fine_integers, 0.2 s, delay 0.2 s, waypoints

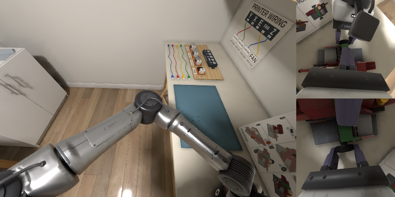R 320 -345 37, 20 49 -85, 98 -12 17, 45. L 335 -279 98, -21 -69 -69, -96 30 -1, 0. Base. Head 34 54. Camera 222 41 596, 49 33 -81, 55 -83 0
31974,-34491,3703,-20644,-19199,-7354,4479,33549,-27870,9820,14356,-19527,6212,0,0,0,0,5869,9411

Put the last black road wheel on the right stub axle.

31884,-34311,3603,-20691,-19174,-7308,5479,33303,-27796,8335,14588,-19562,5982,0,-19,-15,-9,5864,9412
